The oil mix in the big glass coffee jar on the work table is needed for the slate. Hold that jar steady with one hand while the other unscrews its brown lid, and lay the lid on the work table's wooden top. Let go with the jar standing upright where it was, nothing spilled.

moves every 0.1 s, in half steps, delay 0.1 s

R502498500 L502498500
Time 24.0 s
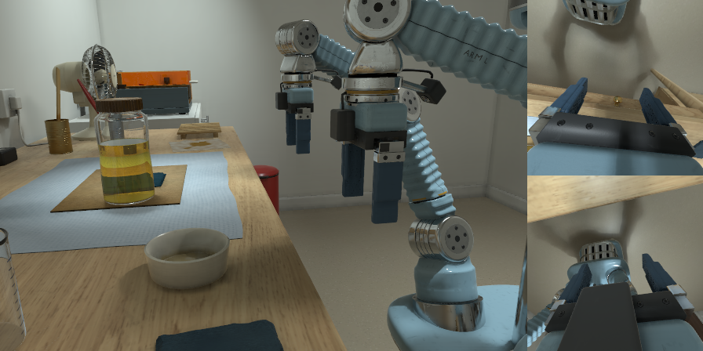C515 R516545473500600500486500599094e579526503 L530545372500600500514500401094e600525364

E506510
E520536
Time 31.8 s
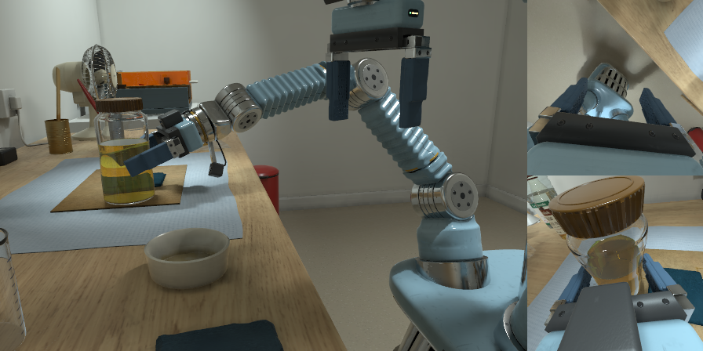C515 R436539421416535458456500590094e554511487 L531518372500600500438500579094e599499362

hold
R502496500500500502460
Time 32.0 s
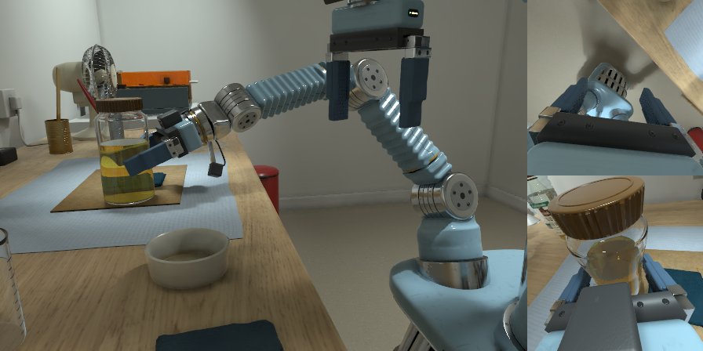C515 R436539421416535458456500590094e554511487 L531518372500600500438500579094e599499362

R502496500500500502460
R502496498498500500460
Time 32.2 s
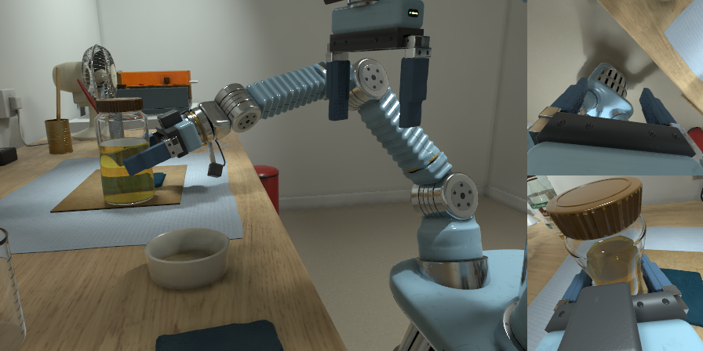C515 R436539421416534458456500590086e554511487 L531518372500600500438500579094e599499362

R502496500500500500490
R502492498500500500490
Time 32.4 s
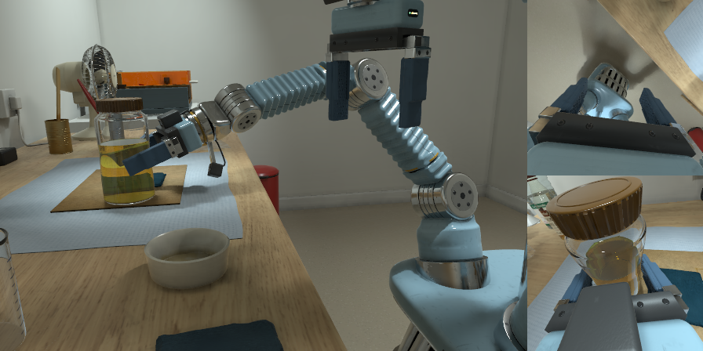C515 R436539421416534459456500590086e554511487 L531518372500600500438500579094e599499362

R502484500500500500490
R502470500
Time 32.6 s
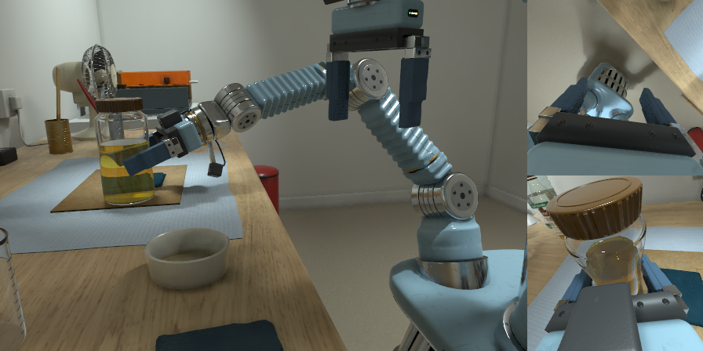C515 R436539421416535459456500590086e554511487 L531518372500600500438500579094e599499362

R504454501
R504456501
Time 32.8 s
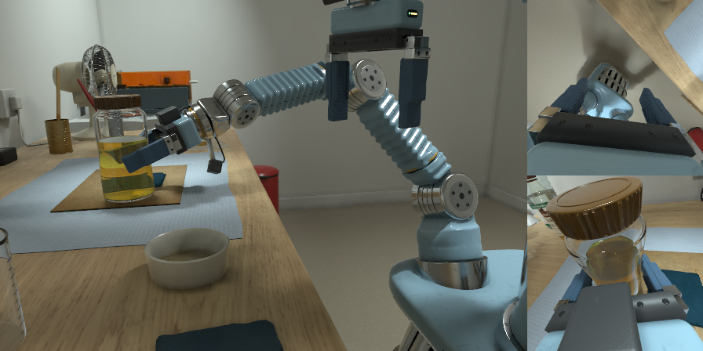C515 R436537421416536459456500590086e553512488 L530518372500600500438500579094e599499362

R504470503497498504500
R502484502
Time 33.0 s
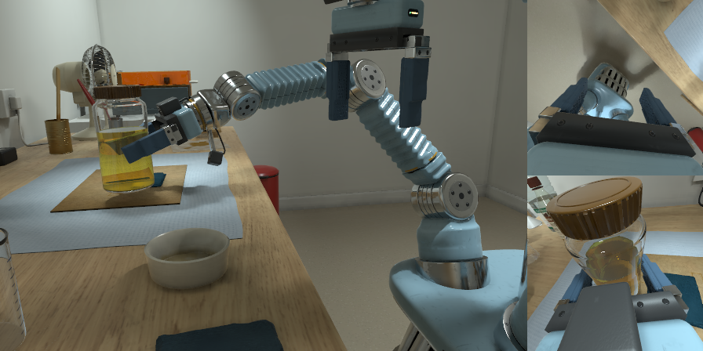C515 R436534421416535459456500590086e553512489 L531518372500600500438500579094e599499362

hold
hold
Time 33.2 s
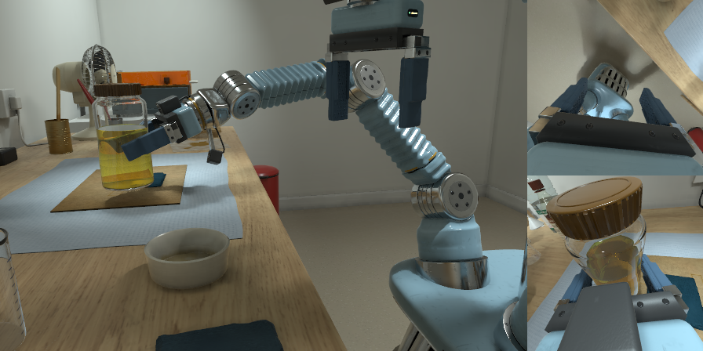C515 R436533421416534458455500589086e553512490 L531518372500600500438500579094e599499362

hold
hold
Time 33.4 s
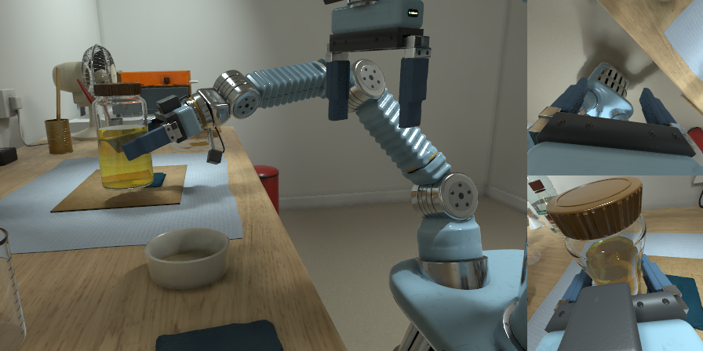C515 R436533421416534458455500589086e553512490 L531518372500600500438500579094e599499362

hold
R504490499
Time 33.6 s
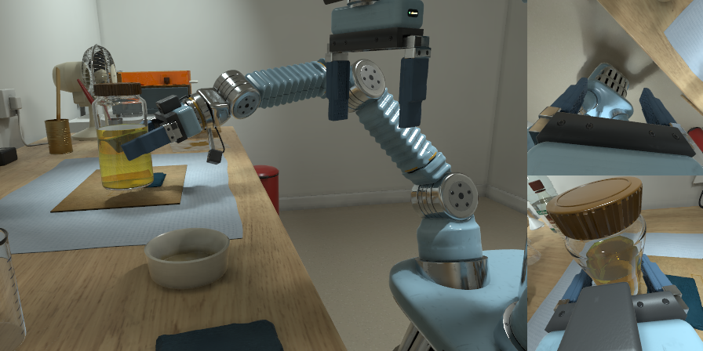C515 R436533421416534458455500589086e553512489 L531518372500600500438500579094e599499362

hold
hold
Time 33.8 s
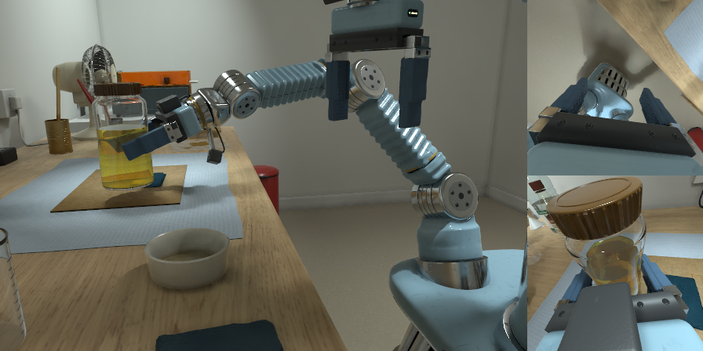C515 R436533421416534458455500589086e553512489 L531518372500600500438500579094e599499362

R502494502
hold
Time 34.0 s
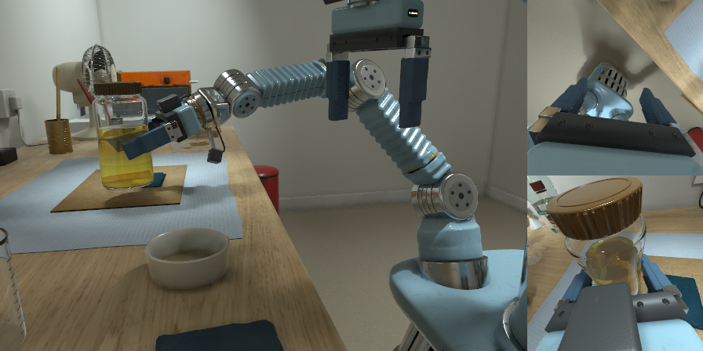C515 R436533421416534458455500589086e553512489 L531518372500600500438500579094e599499362

R504494501
R520492502500498502500
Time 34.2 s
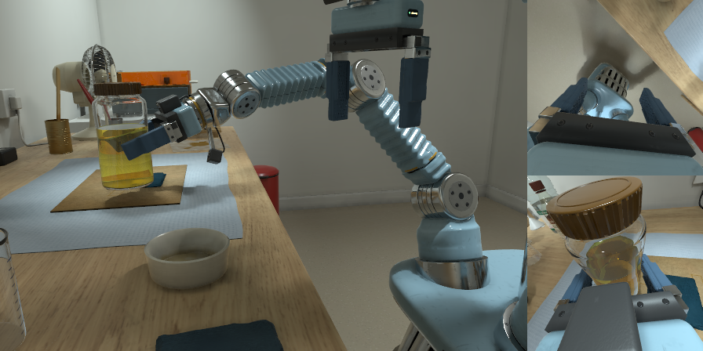C515 R436533421416534458455500589086e553512489 L531518372500600500438500579094e599499362

R540490504500492502500
R562490506500488502500
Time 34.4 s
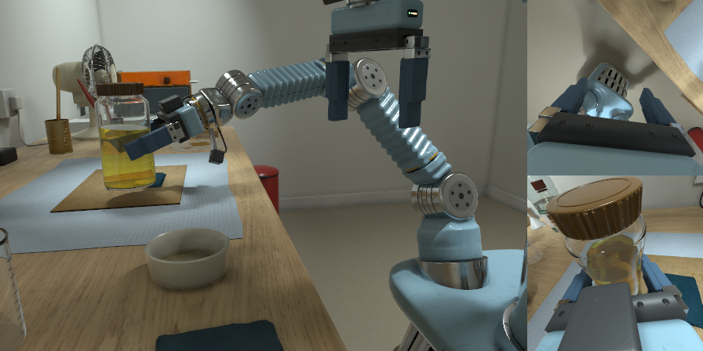C515 R438533421416534457454500589086e554511490 L530518372500600500438500579094e599499362

R576492507500484500500
R594492508500480500500
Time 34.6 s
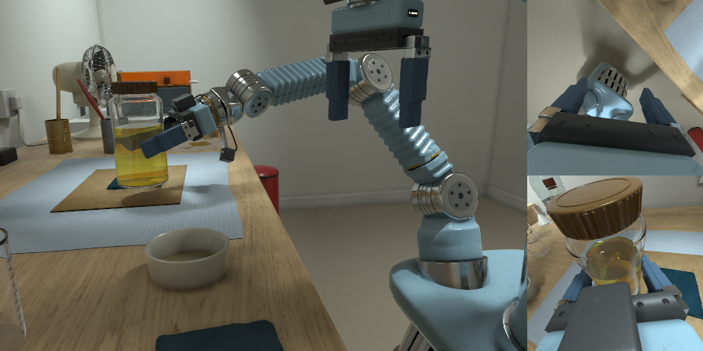C515 R445532421419534453450500587086e558508493 L531518372500600500438500579094e599499362

R610492511500476500500
R618490511500474502500
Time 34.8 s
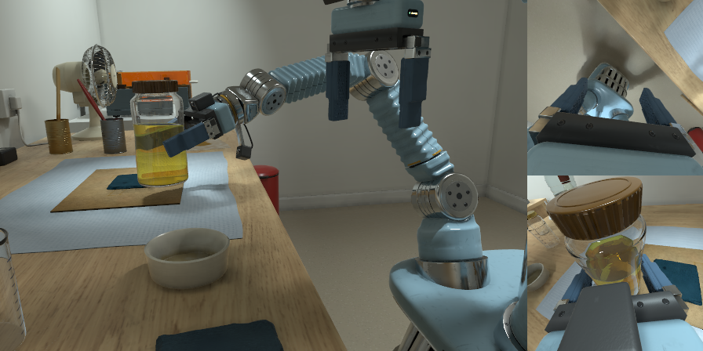C515 R454532422422534447444500583086e563506499 L531518372500600500438500579094e599499362

R617490508500474502500
R607492506500476500500
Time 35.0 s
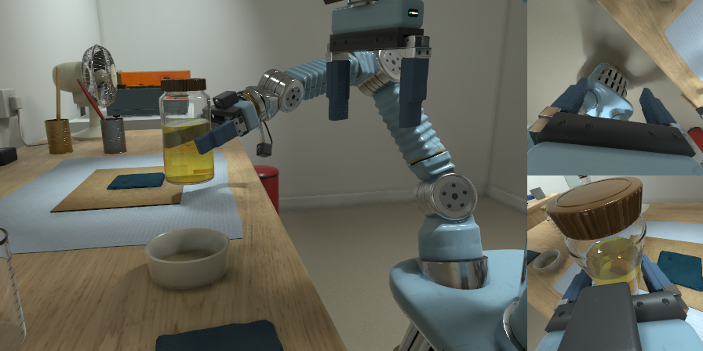C515 R466532423427534440437500577086e570504506 L531518372500600500438500579094e599499362

R597492506500478500500
R590492507500480500500
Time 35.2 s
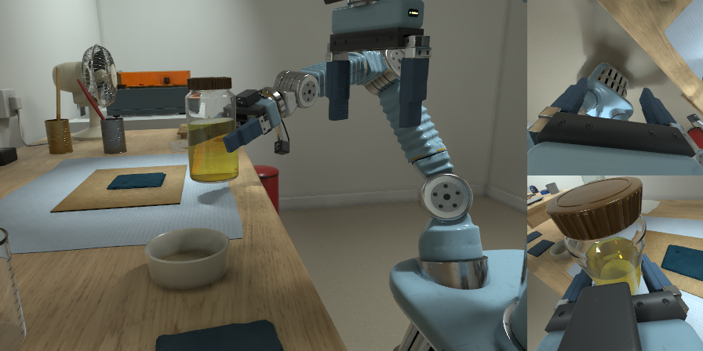C515 R476532424432534435431500572086e575504513 L531518372500600500438500579094e599499362

R590492507498480502500
R590492507498480502500
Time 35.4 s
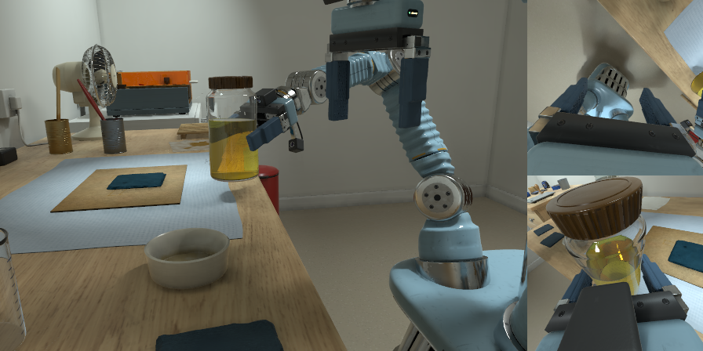C515 R485531425437534431426500567086e580504519 L531518372500600500438500579094e599499362

R600494509498478500500 L501500516500506500500
R612496511500474500500 L501502537500514500500
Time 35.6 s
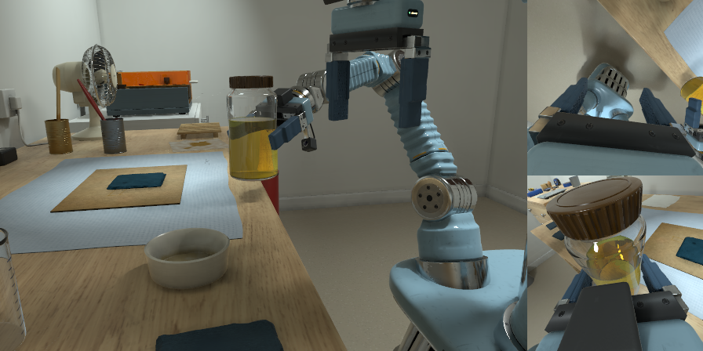C515 R494531426442534426422500562086e583506525 L531518373500600500439500579094e599499362

R616510512500472502500 L501504559500524502500
R614528512498468502500 L500506575500530502500
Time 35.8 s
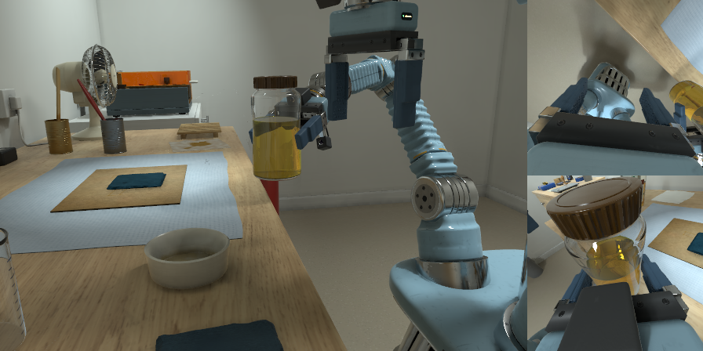C515 R505532427448535422416500555086e587509532 L530519377500600500443500582094e599499362

R598554509498468500500 L500508586500534500500
R578576507498470500500 L497510587500532500500
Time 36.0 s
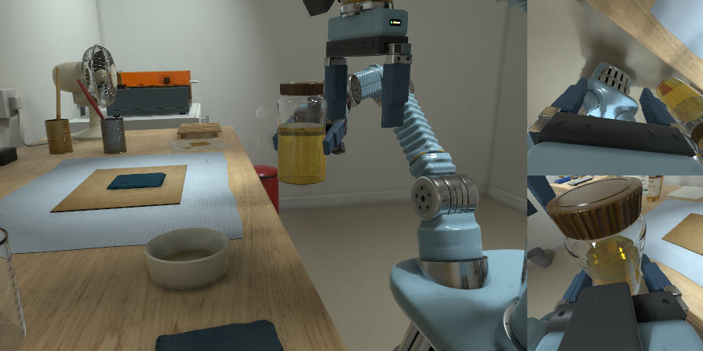C515 R516536428457534416411500546086e588515540 L530520385500600500453500588094e598499364

R558580505498474500500 L499510587500532500500
R540570504498478500500 L500508586502532500500
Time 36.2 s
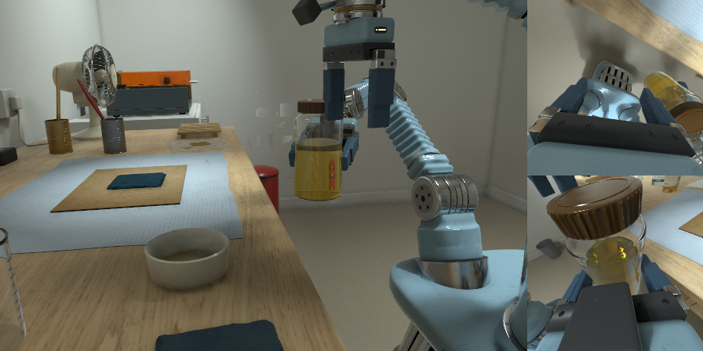C515 R523545428465534413407500537086e585522547 L530521394500600499463501593094e596499366

R524554503500484500500 L500508586502530500500
R518542501500488500500 L500508586502530500500
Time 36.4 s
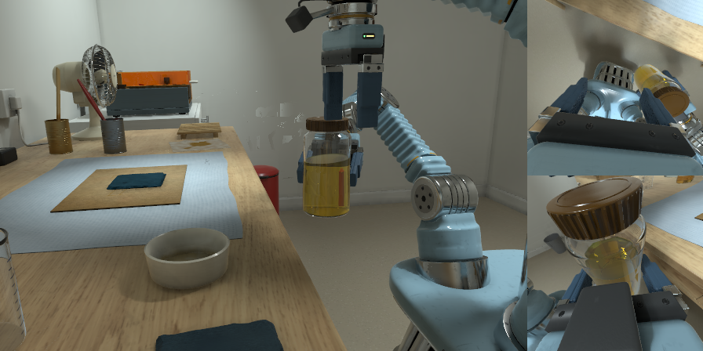C515 R526552429472534410405500530086e581529551 L529522403500600500474500597094e593499369

R512524500 L500508586500532500500
L500508586500534500500
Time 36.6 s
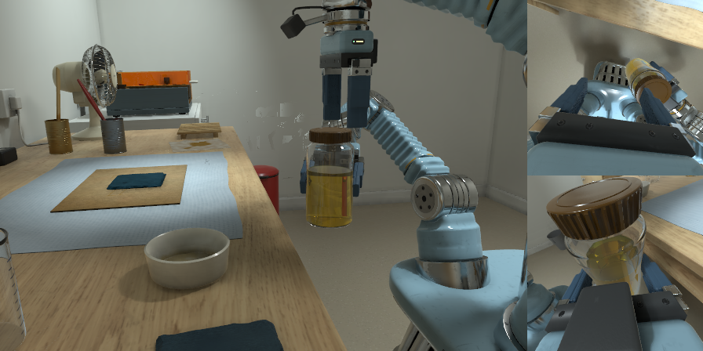C515 R528557429475534410404500527086e579533553 L529523411500600500484500599094e591499372

L499508577502532500500
L501506567502528500500
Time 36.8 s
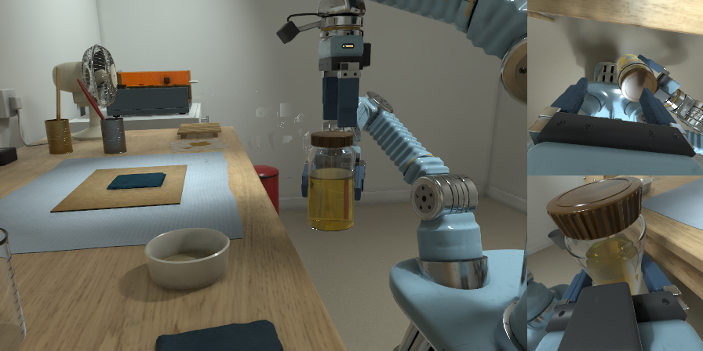C515 R528557429475534409404500526086e578534553 L529524420500600499496501600094e587500376

L500504553502522500500
L502502543500516500500
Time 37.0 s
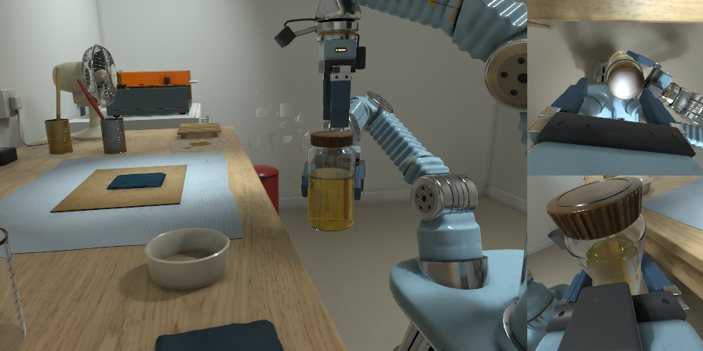C515 R528557429475534409404500526086e578534553 L529525428500600500507500600094e583502381

L501502525500510500500
L502500511
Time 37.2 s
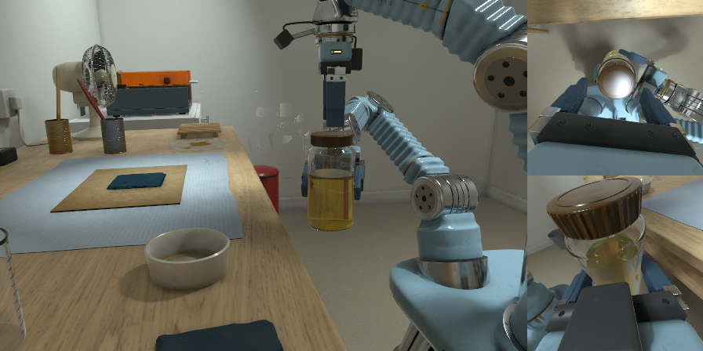C515 R528557429475534409404500527086e578534553 L529525430500600499510500599094e582502382

hold
L502496498
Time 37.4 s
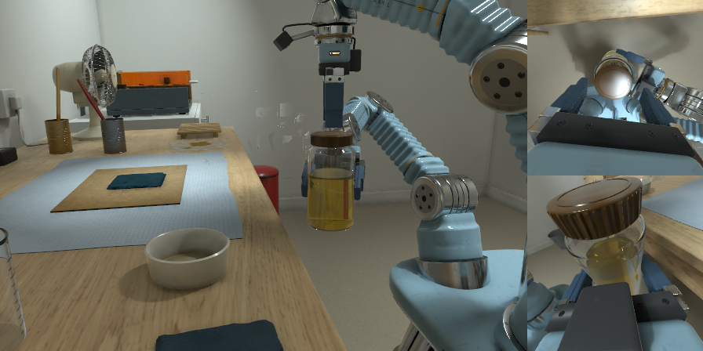C515 R528557429475534409404500527086e578534553 L529526431500600499511500599094e582502383

hold
hold
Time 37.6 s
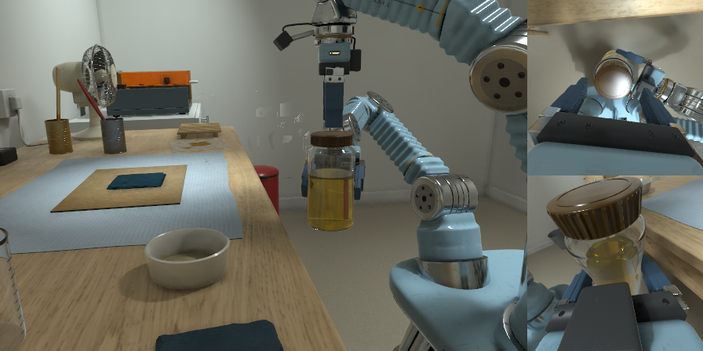C515 R528557429475534409404500527086e578534553 L529526431500600500511500599094e582502383

hold
L503496496
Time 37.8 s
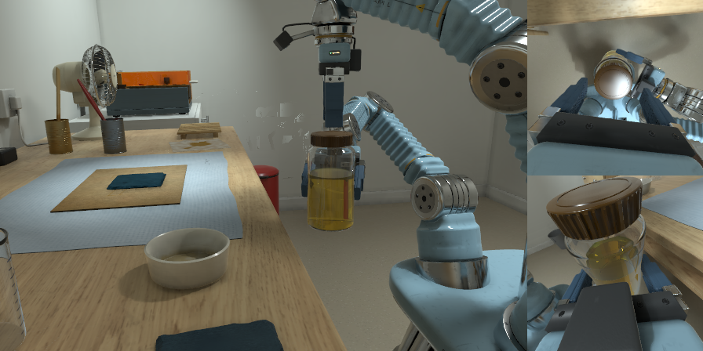C515 R528557429475534409404500527086e578534553 L529526431500600500511500599094e582502383

R502496498
hold
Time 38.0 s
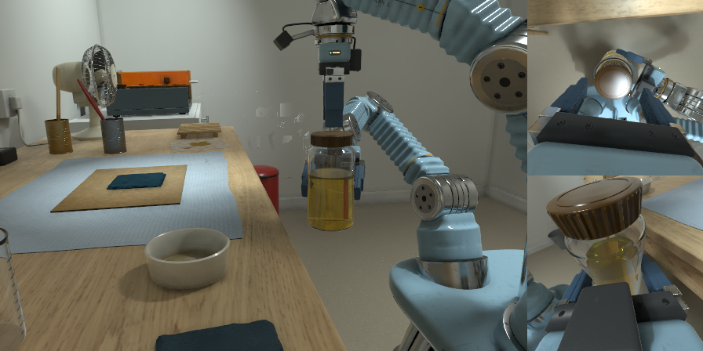C515 R528557429475534409404500527086e578534553 L529525431500600500511500599094e582502383

L503498496
hold
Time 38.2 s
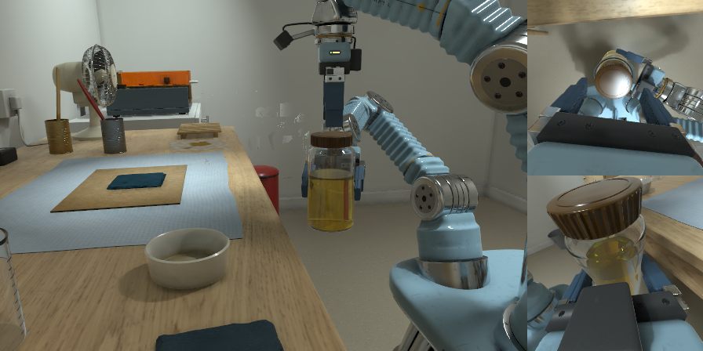C515 R528558429475534409404500527086e578534553 L529525431500600500511500599094e582502383

hold
L502516498
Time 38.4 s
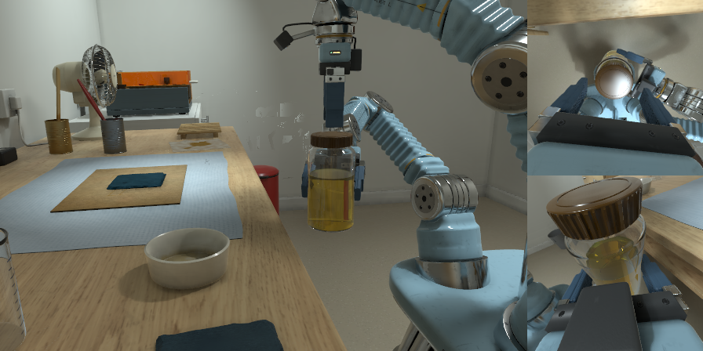C515 R528558429475534409404500526086e578534553 L529526431500600500511500599094e582502383

L501534496500500502497
L501538494
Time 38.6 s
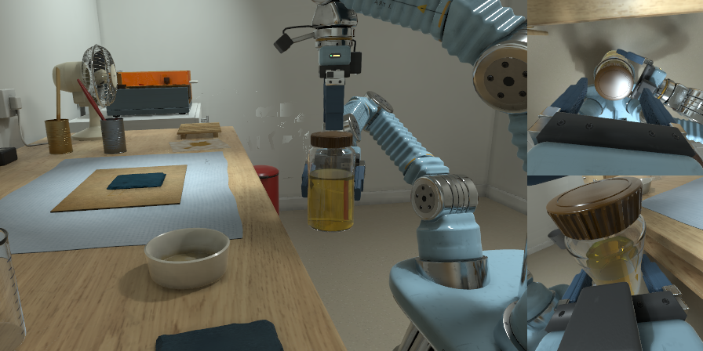C515 R528558429475534409404500526086e578534553 L529528431500600500511500599094e582502382

L501528494502500500493
L501518496
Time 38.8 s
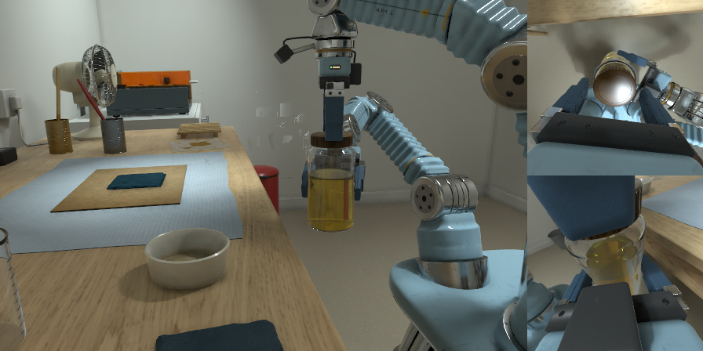C515 R528558429475534409404500526086e578534553 L529532430500600499511501599086e584501380

L500510498
hold
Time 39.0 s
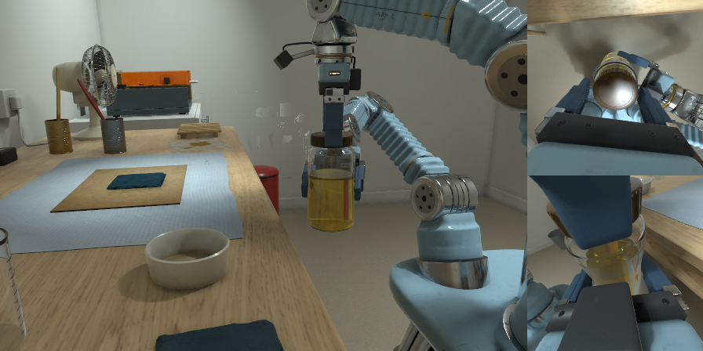C515 R528558429475534409404500527086e578534553 L528534430500600500511500599086e584501379

L502498498
hold
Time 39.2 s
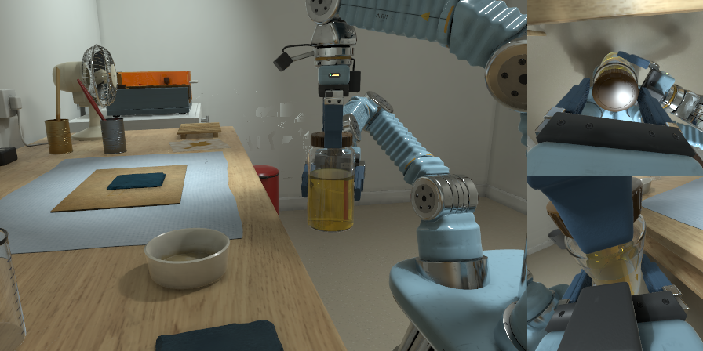C515 R528558429475534409404500527086e578534553 L528534430500600500511500599086e584501379

L502498498500500500460
L502498498500500500460
